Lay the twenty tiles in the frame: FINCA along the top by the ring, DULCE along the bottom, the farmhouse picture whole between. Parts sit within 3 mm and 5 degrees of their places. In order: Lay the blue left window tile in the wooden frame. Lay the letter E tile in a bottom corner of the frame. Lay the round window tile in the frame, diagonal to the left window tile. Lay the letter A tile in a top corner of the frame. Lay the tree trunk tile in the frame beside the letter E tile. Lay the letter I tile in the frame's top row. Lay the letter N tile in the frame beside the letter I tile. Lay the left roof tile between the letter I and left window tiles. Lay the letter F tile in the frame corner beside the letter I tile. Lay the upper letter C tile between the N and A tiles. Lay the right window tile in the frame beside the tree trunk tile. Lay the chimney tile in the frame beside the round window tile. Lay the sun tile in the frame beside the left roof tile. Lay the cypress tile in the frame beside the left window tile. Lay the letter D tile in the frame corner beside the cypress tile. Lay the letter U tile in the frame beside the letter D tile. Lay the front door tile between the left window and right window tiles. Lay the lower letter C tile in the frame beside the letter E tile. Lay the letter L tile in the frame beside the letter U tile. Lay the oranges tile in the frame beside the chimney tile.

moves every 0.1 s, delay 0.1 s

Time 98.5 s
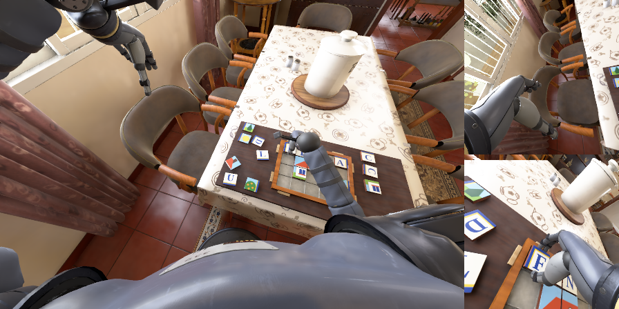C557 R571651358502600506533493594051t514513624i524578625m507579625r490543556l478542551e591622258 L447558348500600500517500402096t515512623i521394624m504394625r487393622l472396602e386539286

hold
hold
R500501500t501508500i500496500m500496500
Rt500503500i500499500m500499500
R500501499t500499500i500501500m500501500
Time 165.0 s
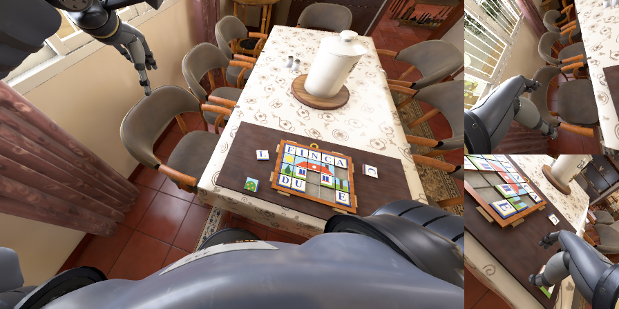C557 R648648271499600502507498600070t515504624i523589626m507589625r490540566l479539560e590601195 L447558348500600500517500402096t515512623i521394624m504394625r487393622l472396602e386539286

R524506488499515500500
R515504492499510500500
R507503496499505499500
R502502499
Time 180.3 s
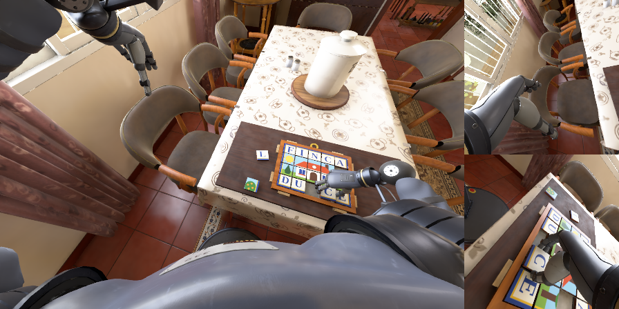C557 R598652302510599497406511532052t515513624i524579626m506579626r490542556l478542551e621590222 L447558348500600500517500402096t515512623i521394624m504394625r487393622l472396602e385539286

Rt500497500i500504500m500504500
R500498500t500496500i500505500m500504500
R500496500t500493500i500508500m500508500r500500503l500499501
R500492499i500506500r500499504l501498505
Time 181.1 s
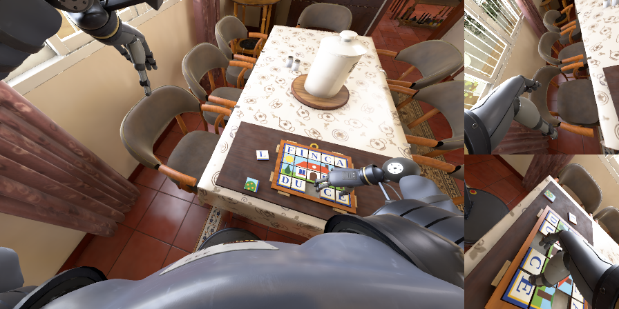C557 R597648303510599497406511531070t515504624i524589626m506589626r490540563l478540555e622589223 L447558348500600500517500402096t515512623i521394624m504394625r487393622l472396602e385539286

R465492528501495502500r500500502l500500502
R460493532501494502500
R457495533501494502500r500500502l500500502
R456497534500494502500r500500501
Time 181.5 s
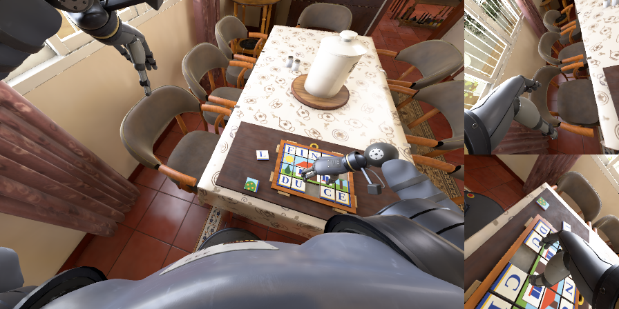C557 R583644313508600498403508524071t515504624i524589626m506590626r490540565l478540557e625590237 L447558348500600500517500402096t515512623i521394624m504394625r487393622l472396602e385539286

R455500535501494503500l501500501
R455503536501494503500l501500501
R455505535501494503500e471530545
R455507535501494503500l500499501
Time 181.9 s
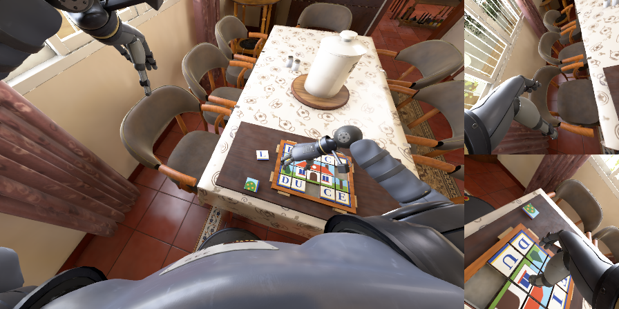C557 R565644328505600499401506515071t515504624i524589626m506590626r490540566l479540559e622595259 L447558348500600500517500402096t515512623i521394624m504394625r487393622l472396602e385539286

R455509534501494503500
R458511532501495502500
R464512528500495502500
R474510521500496502500
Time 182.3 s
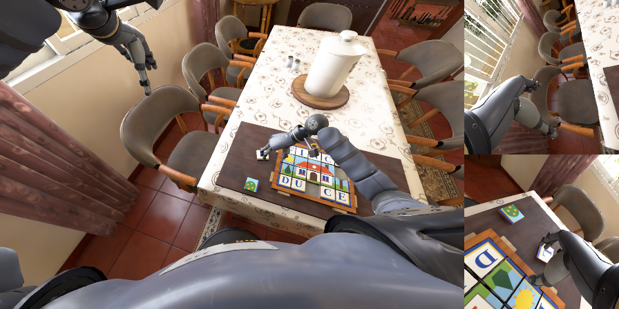C557 R546648343502600500400502507071t515504624i524589626m506590626r490540566l478539560e607606277 L447558348500600500517500402096t515512623i521394624m504394625r487393622l472396602e386539286

R483507513501497502500
R492504505501498501500
R498502501
hold
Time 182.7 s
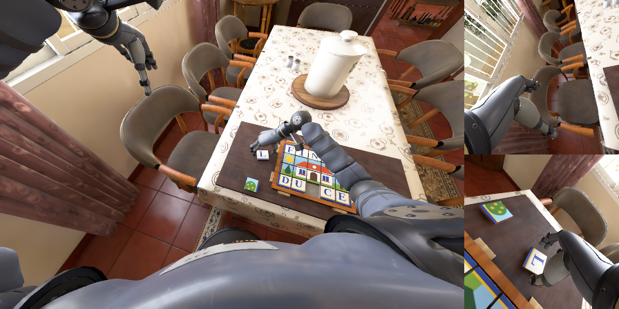C557 R538652349500600500400500502071t515504624i524589626m506590626r490540566l478539560e599609284 L447558348500600500517500402096t515512623i521394624m504394625r487393622l472396602e386539286

hold
R500504501t500504500i500497500m500496500
R501508501t500505500i500496500m500495500
R500509501t500505500
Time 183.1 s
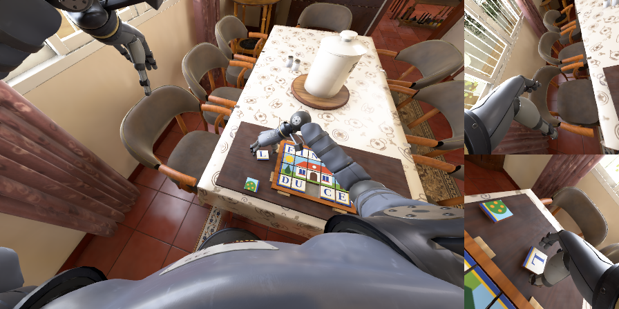C557 R538653350500600500400500501067t515506624i524588626m506588626r490540566l478539560e599609284 L447558348500600500517500402096t515512623i521394624m504394625r487393622l472396602e386539286

R500507500t500505500i500496500m500495500
R500504500t500504500i500496500m500495500
Rt500504500i500496500m500495500
Rt500504500i500495500m500494500
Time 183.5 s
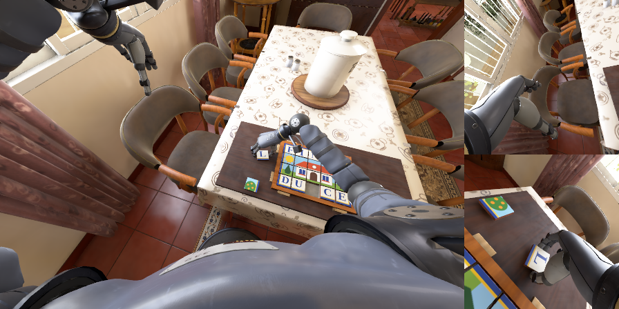C557 R538655350500600500400500502056t515511624i524583626m506582626r490540566l478539560e598610283 L447558348500600500517500402096t515512623i521394624m504394625r487393622l472396602e386539286

Rt500504500i500495500m500494500
Rt500499500i500495500m500500499
Rt500502500i500499500m500499499
Rt500507500i499498500m500497499r500500499l501500499
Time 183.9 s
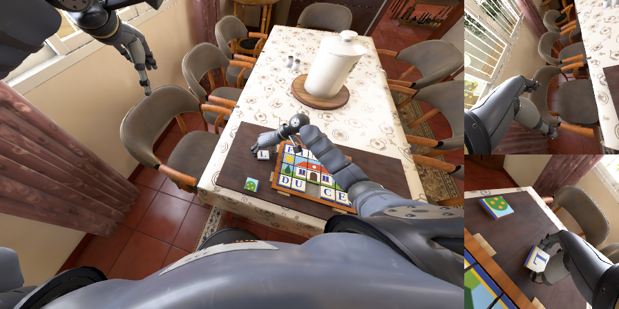C557 R538655350500600500400500502053t515511625i524579626m506579626r490540566l478539560e598610283 L447558348500600500517500402096t515512623i521394624m504394625r487393622l472396602e386539286

Rt501512499i499497499m500494499r500500497l501500497
Rm500495499
Ri500495499m500494499r500500497
Rr500500497l501500497
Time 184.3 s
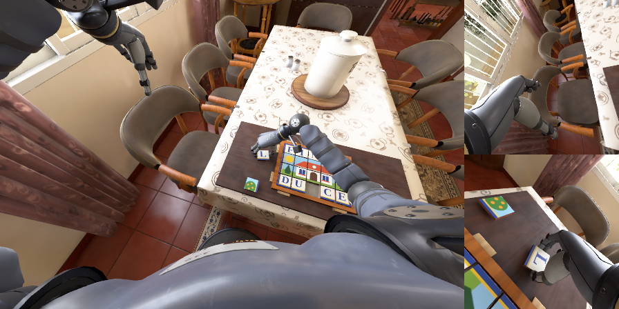C557 R538655350500600500400500502051t515513625i524579625m506579625r490540564l479539558e598610283 L447558348500600500517500402096t515512623i521394624m504394625r487393622l472396602e386539286

Rt500509499
R500499500r500500497
R500494500t500510499r500500497l500500498
R501489499500501500500
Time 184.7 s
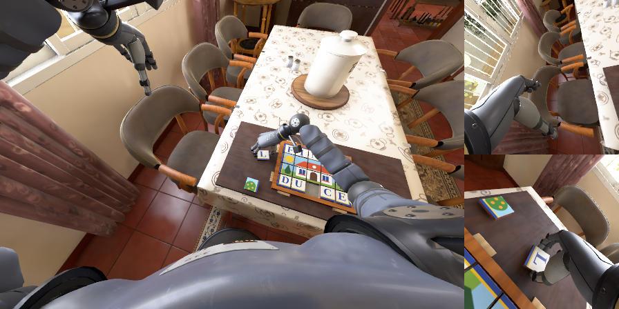C557 R538655350500600500400500502051t515513624i524579625m507578625r490540560l480539555e598610283 L447558348500600500517500402096t515512623i521394624m504394625r487393622l472396602e386539286

R506486494500502500500r500501497l500501498
R514485486500504500500
R525486477500505500500
R532488470500506500500r499501499l500501499
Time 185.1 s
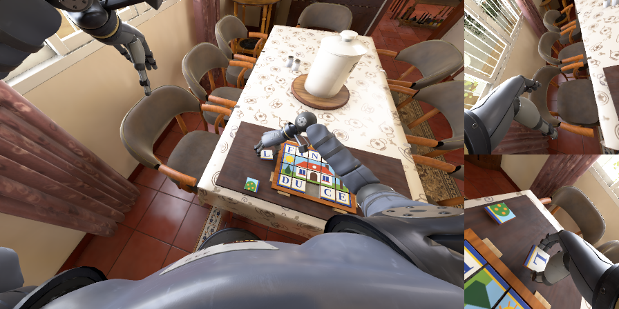C557 R542649346500600500400500506051t515513624i524579625m507578625r491541557l479540552e602608281 L447558348500600500517500402096t515512623i521394624m504394625r487393622l472396602e386539286

R538490466500507500500
R540492463500507500500e535478454
R541494462500507500500r500501499l500501499e532475451
R540497462499507500500e527473450
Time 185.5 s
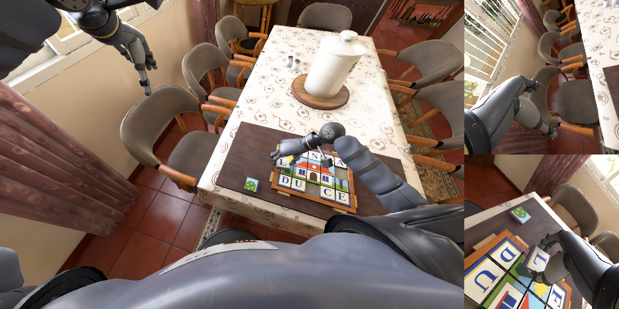C557 R558645331500600501401500516051t515513624i524579625m507578625r490541557l479541552e617601263 L447558348500600500517500401096t515512623i521394624m504394625r487393622l472396602e385539286

R541501462499506500500e519476448
R541505462499506500500
R538508464499507500500
R533509468499507499500
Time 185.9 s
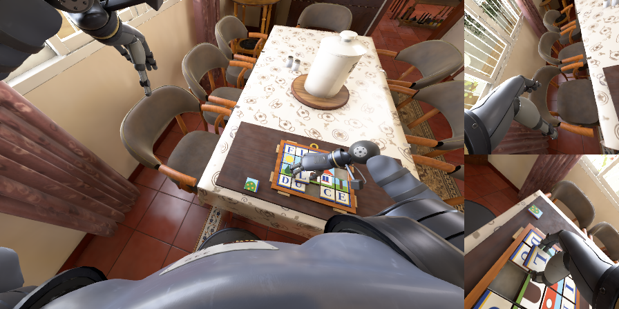C557 R575646315499600500403499525051t515513624i524579625m507578625r490542556l478542551e625591241 L447558348500600500517500401096t515512623i521394624m504394625r487393622l472396602e385539286

R525508476499505499500
R516507485500504499500
R508506493
R502505498
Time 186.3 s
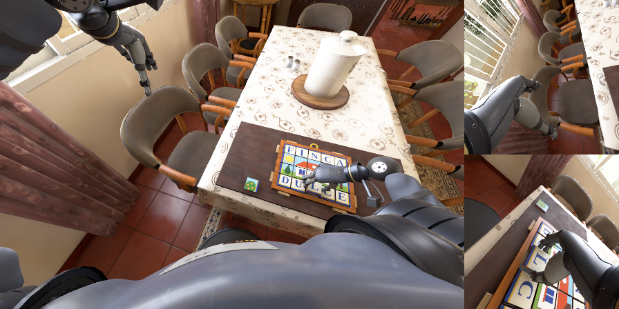C557 R584649306500600501405500533051t515513624i524579625m507578625r490542556l478542551e623589226 L447558348500600500517500402096t515512623i521394624m504394625r487393622l472396602e385539286

R500503500499500500500
hold
hold
R499501501500498500500
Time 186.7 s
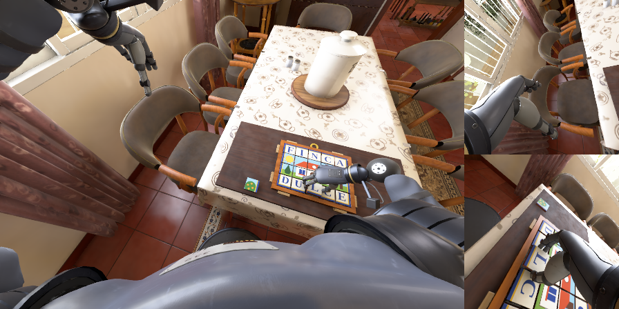C557 R585650306500600500406500533051t515513624i524579625m507578625r490542556l478542551e623590225 L447558348500600500517500402096t515512623i521394624m504394625r487393622l472396602e385539286

R498502501500497500500
R498502501
R499502501
hold
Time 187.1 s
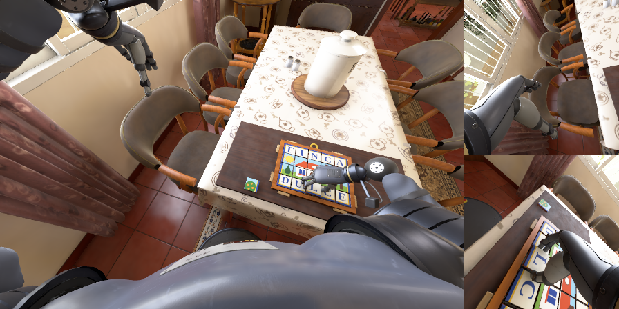C557 R584651306500600500405500530051t515513624i524579625m507578625r490542556l478542551e623590226 L447558348500600500517500402096t515512623i521394624m504394625r487393622l472396602e385539286

hold
hold
R500500499t500505500i500498500m500497500
R500501499t499500500i500499500m500499500
R500501500t500498500i500502500m500501500
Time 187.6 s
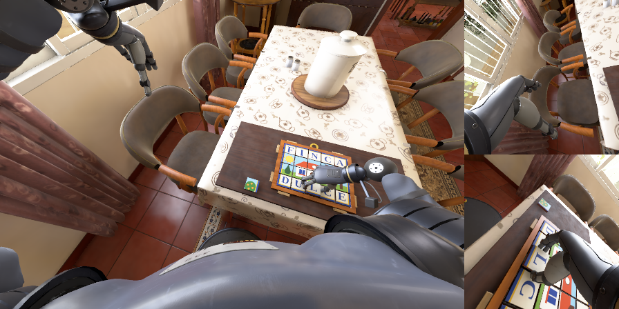C557 R584651306500600500405500530052t515512624i524579625m507579625r490542556l478542551e623590227 L447558348500600500517500402096t515512623i521394624m504394625r487393622l472396602e385539286

Rt500497500i500503500m500503500
R500499500t500497500i500505500m500505500
R500496500t500493500i500508500m500511500r500499502l500499501
R500492500i500507500r500497503l501497503
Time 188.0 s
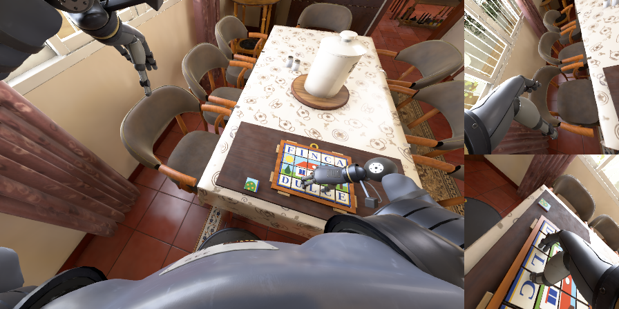C557 R584651306500600500405500530059t515509625i524583625m507582625r490542556l478541551e623590227 L447558348500600500517500402096t515512623i521394624m504394625r487393622l472396602e385539286

R498488500t500496500r500499506l500498505
R491487500r500499504
R482489501r500500503l500500503
R469491503r500500502l500501503
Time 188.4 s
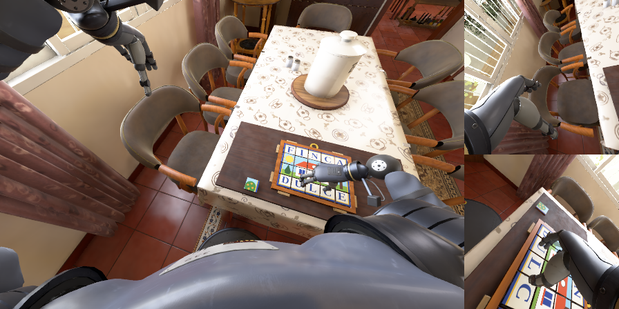C557 R582646307500600500405500530070t515504625i524589625m507590625r490540562l478539556e624589227 L447558348500600500517500402096t515512623i521394624m504394625r487393622l472396602e385539286

R458492504500501500500r500500502
R450495504r500500502l501500502
R447498505r500500502
R446501505500501500500r500500502
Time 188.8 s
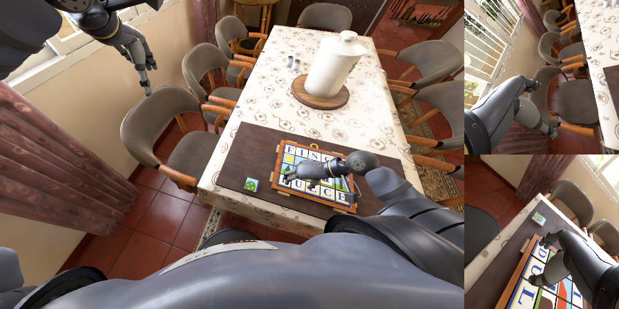C557 R566644308500600500405501531071t515504625i524589625m507590625r490540564l478540558e624591233 L447558348500600500517500402096t515512623i521394624m504394625r487393622l472396602e385539286

R446503505r500500502l500500501e483530527
R445507504501501501500e473538524
R445509504501501501500e466540521
R450511504500501501500e464537518
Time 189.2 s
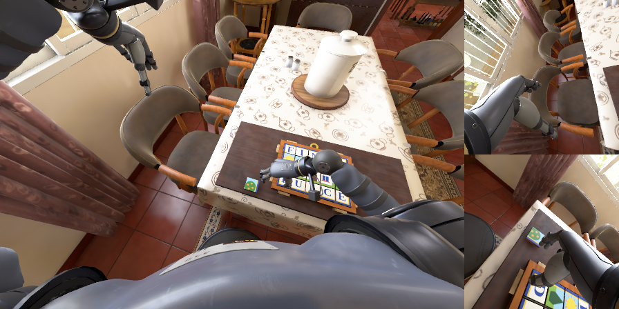C557 R540646310501600500405501532071t515504625i524589625m507590625r490540566l479539559e618602245 L447558348500600500517500402096t515512623i521394624m504394625r487393622l472396602e385539286

R456513504500501501500
R467512502
R479508501
R491505500
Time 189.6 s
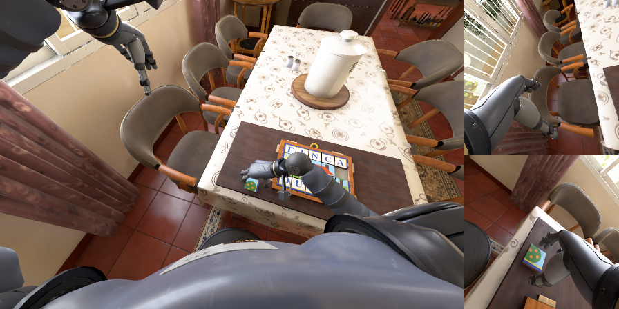C557 R525650312500600500406500533071t515504625i524589625m507590625r490540566l479539559e604615252 L447558348500600500517500402096t515512623i521394624m504394625r487393622l472396602e386539286

R498502500
R500501500
hold
hold
hold
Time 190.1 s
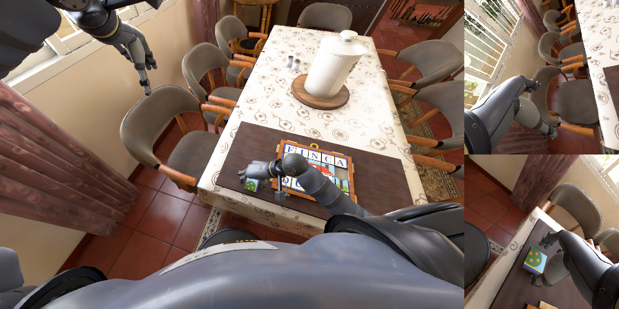C557 R522652312500600500406500533071t515504625i524589625m507590625r490540566l479539559e602617252 L447558348500600500517500402096t515512623i521394624m504394625r487393622l472396602e386539286

R501504500t500504500i500495500m500495500
R501508501
R500509501t500504500i500495500m500495500
R499507500t500504500i500495500m500495500
R500504500t500504500i500495500m500495500
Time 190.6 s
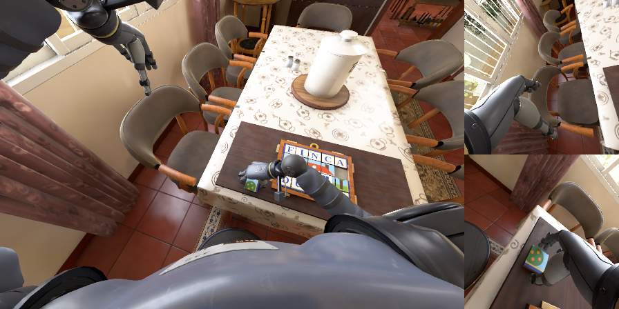C557 R522654312500600500406500533062t515507625i524584625m507585625r490540566l479539559e601617252 L447558348500600500517500402096t515512623i521394624m504394625r487393622l472396602e386539286

Rt500504500i500495500m500495500
Rt500504500i500495500m500495500
Rt500504500i500495500m500495500
Rt500499500i499500500m500495500
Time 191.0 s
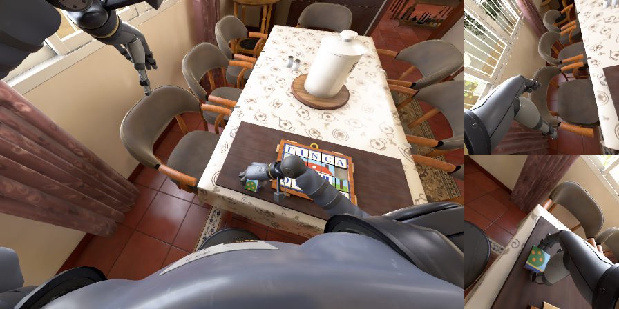C557 R522655312500600500406500533054t515511625i524579625m507580625r490540566l479539559e601617252 L447558348500600500517500402096t515512623i521394624m504394625r487393622l472396602e386539286

Rt500504500i499499500m500499500
Rt500509499i499497499m500498499r500500498l500500498
Rt501512499i500496499r500500497l501500497
Ri500495500m500496499
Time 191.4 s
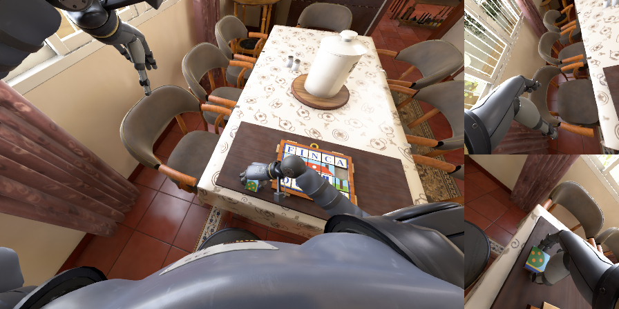C557 R522655312500600500406500533052t515511625i523578625m507578625r490540566l478539559e601617252 L447558348500600500517500402096t515512623i521394624m504394625r487393622l472396602e386539286

Ri500494500m500494499r500500497l501501497
Rr500500497
Rl500500498
R500499500t500510499m499495499r500500497l500500498
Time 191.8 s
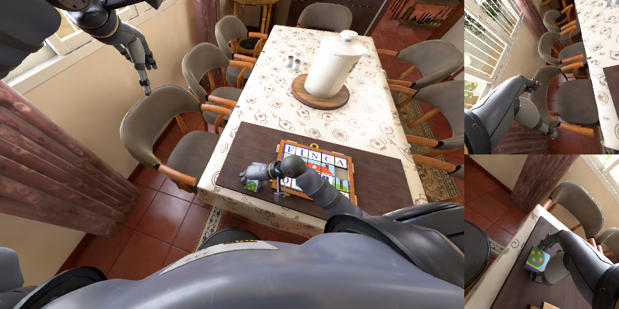C557 R522655312500600500406500533051t515512624i524578626m507578625r490540562l479540556e601617251 L447558348500600500517500402096t515512623i521394624m504394625r487393622l472396602e386539286

R500494500
R502489500r500501497l500501498
R509488501
R519489502
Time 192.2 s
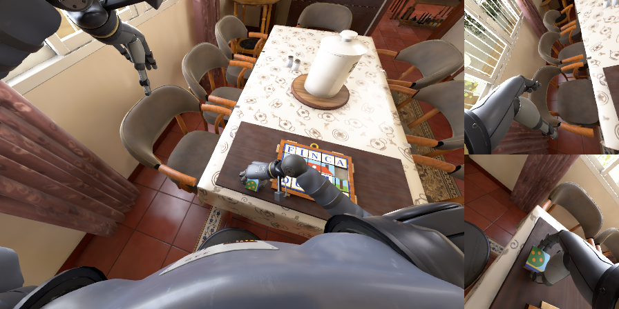C557 R522653312500600500406500533051t515512624i524578626m506578625r491540559l479540553e602617252 L447558348500600500517500402096t515512623i521394624m504394625r487393622l472396602e386539286

R533490504m500495499r499501498l500501498e524481493
R543491505500500501500
R551491506
R555492507r500502499e533465487
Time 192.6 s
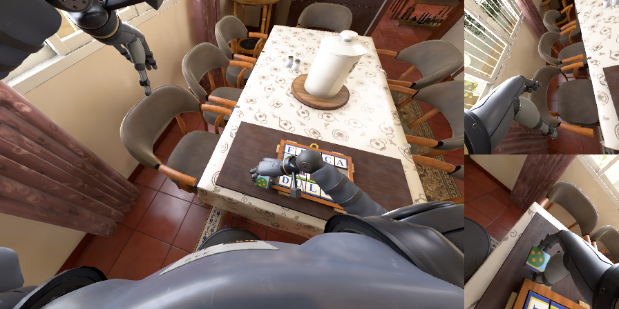C557 R535649314499600500406499533051t515512624i524578626m506578625r490541556l478542551e611609250 L447558348500600500517500402096t515512623i521394624m504394625r487393622l472396602e386539286

R556493507e527467485
R555494507500500501500e521471484
R556496507e516476485
R556497507e510482486
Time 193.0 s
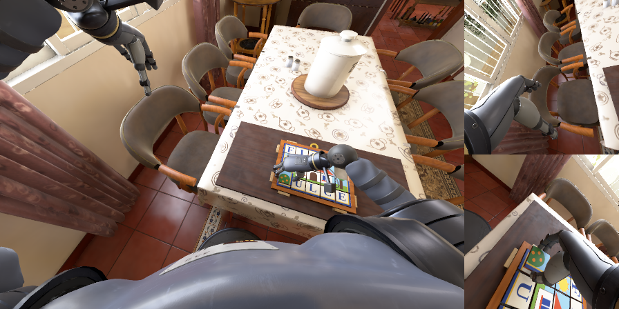C557 R556646316498600500406498533051t515512624i524578626m506578625r490543556l478542551e623595243 L447558348500600500517500402096t515512623i521394624m504394625r487393622l472396602e385539286

R556498507500499500500
R556500507
R556502506
R555503506500500500500
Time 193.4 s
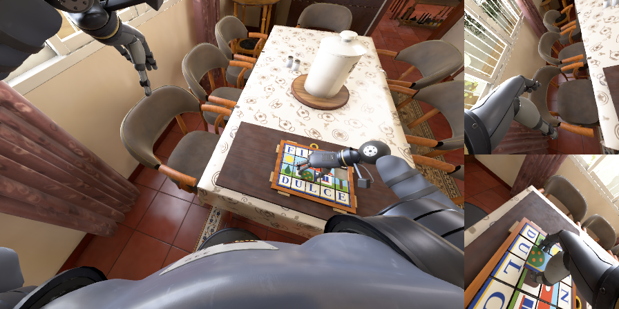C557 R583645320497600501406497533051t515512624i524578626m506578625r490543556l478542551e626589239 L447558348500600500517500402096t515512623i521394624m504394625r487393622l472396602e385539286

R555504507
R555504507
R552505507500500500500
R545506506
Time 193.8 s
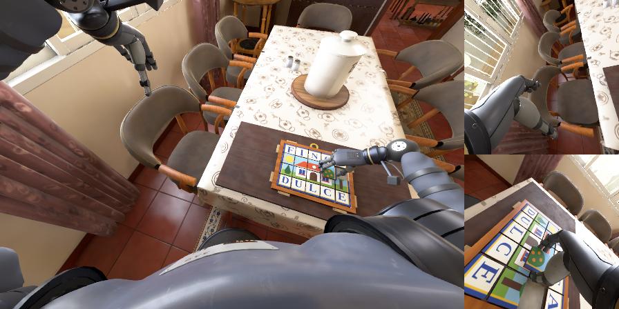C557 R607647322496600501406496533051t515512624i524578626m506578625r490543556l478542551e627588240 L447558348500600500517500402096t515512623i521394624m504394625r487393622l472396602e385539286

R533506504
R521505502500500500500
R510503501
R503503501e502497502
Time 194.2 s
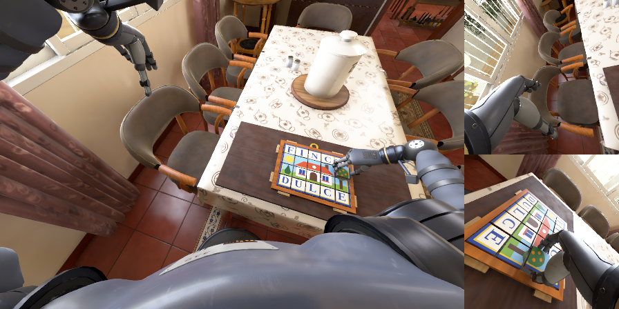C557 R621649324495600501406495533051t515512624i524578626m506578625r490543556l478542551e628588245 L447558348500600500517500402096t515512623i521394624m504394625r487393622l472396602e385539286

R500502500500500499500
R499501500
hold
hold
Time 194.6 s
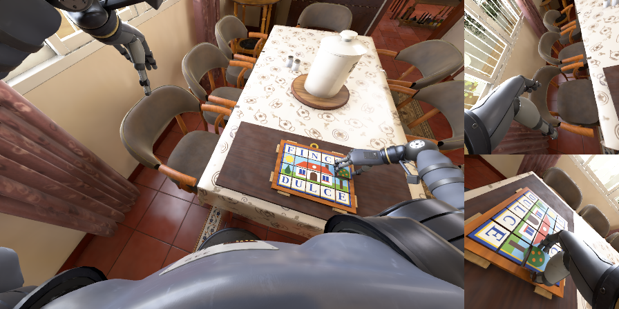C557 R622650324496600501406496533051t515512624i524578626m506578625r490543556l478542551e628586246 L447558348500600500517500402096t515512623i521394624m504394625r487393622l472396602e385539286

hold
R498501500
R497503500500501500500
R498503500
R499503500
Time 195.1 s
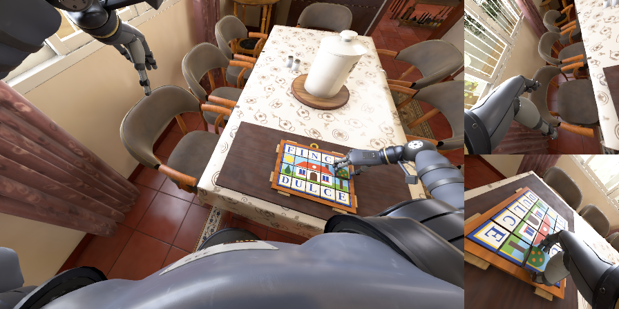C557 R622650324496600501406496533051t515512624i524578626m506578625r490543556l478542551e628587246 L447558348500600500517500402096t515512623i521394624m504394625r487393622l472396602e386539286

hold
hold
hold
R500500499t501505500i499497500m500498500
R500501499t500501500i500499500m500499500
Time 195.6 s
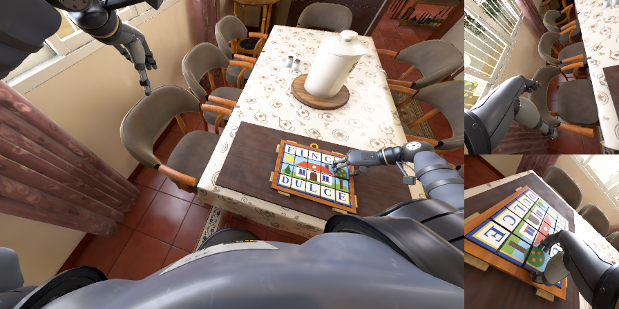C557 R621651324496600501406496534051t515512624i524578626m506578625r490543556l478542551e628587246 L447558348500600500517500402096t515512623i521394624m504394625r487393622l472396602e386539286

R500501500t500498500i500502500m500502500
Rt500497500i500503500m500503500
R500499500t500497500i500504500m500505500
R500496500t500493500i500510500m500510500r500499502l500499501
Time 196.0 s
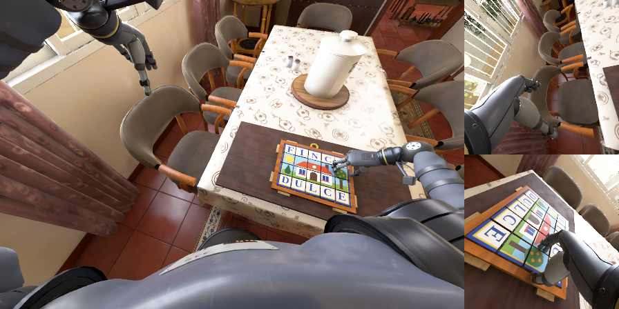C557 R622651324496600501406495534055t515509624i524580626m506580625r490543556l478542551e628588246 L447558348500600500517500402096t515512623i521394624m504394625r487393622l472396602e386539286

R500492500t500486500i500517500m500517500r500497503l501497503
R501488500t500481499i500519500m500522500r500498506l501498505
R507485498500501500500t500484498i500515499m500518500r500499504
R515483495500503500500r500500503l500500502
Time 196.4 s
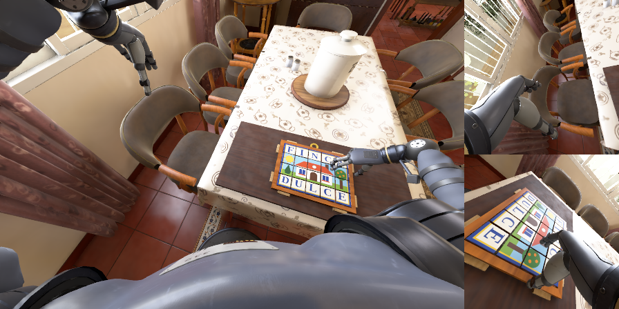C557 R622648324496600501406496534092t515493624i524600626m506600626r490540560l479539554e628586245 L447558348500600500517500402096t515512623i521394624m504394625r487393622l472396602e386539286

R526480492500506499500i500504499r500500502l500500503
R535478490499507499500t500499500r500500502
R541478489499507499500r500500502l500500503
R544479489499507499500r500500502
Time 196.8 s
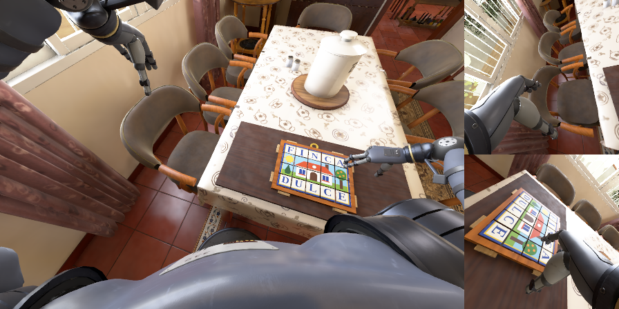C557 R634639321497600501409496542096t515487623i524605624m506607625r490540563l478539558e630583242 L447558348500600500517500402096t515512623i521394624m504394625r487393622l472396602e386539286

R545480488499507498500r500500502e506486502
R544483488499506498500r500500502l501500501e506485504
R541486489499506498500e505487506
R536490491499507499500e504490508
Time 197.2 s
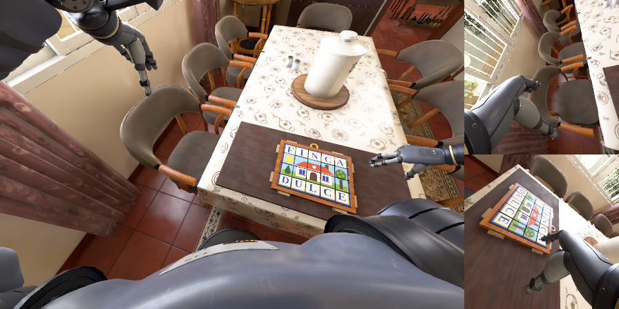C557 R653631316499600501414498550096t515487623i524606624m506607625r490540565l479539559e632578243 L447558348500600500517500402096t515512623i521394624m504394625r487393622l472396602e385539286

R527494493499506499500e503492506
R517497496
R508499498500501499500
R502499500500501499500
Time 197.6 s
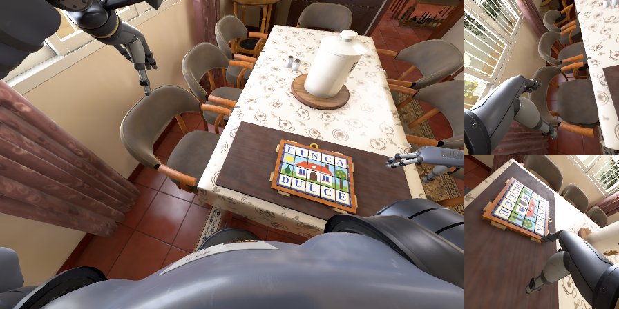C557 R663629313499600500417499556096t515487623i524606624m506607625r490540566l479539560e633575245 L447558348500600500517500402096t515512623i521394624m504394625r487393622l472396602e385539286

hold
hold
hold
hold
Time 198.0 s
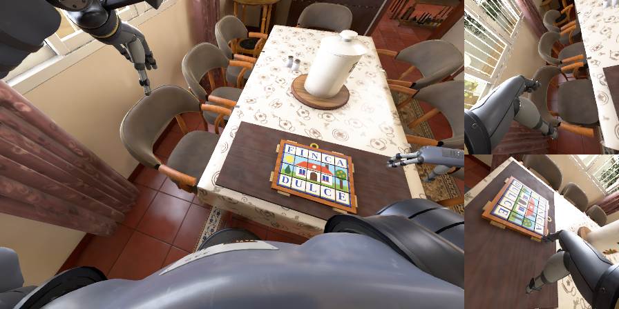C557 R664628313500600500418500557096t515487623i524606624m506607625r490540566l479539560e633574245 L447558348500600500517500402096t515512623i521394624m504394625r487393622l472396602e386539286

hold
hold
hold
hold
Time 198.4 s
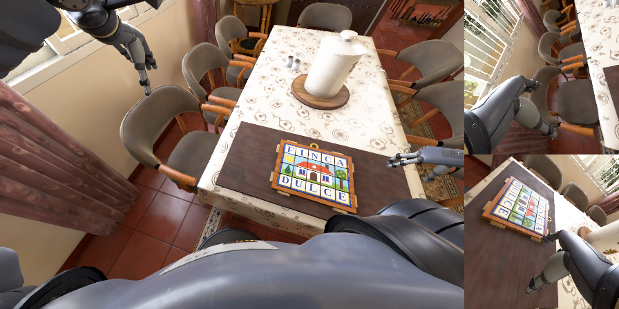C557 R664628313500600500418500557096t515487623i524606624m506607625r490540566l479539560e633574245 L447558348500600500517500402096t515512623i521394624m504394625r487393622l472396602e386539286

hold
hold
hold
hold
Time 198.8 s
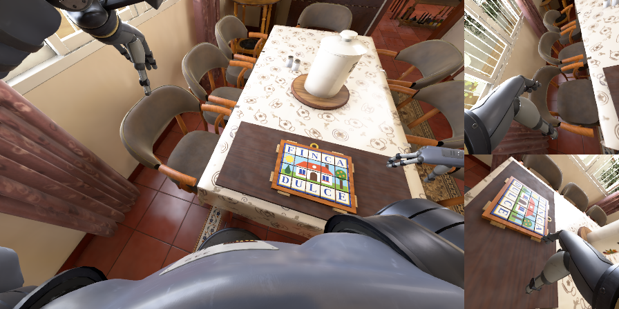C557 R664628313500600500418500557096t515487623i524606624m506607625r490540566l479539560e633574245 L447558348500600500517500402096t515512623i521394624m504394625r487393622l472396602e386539286

done
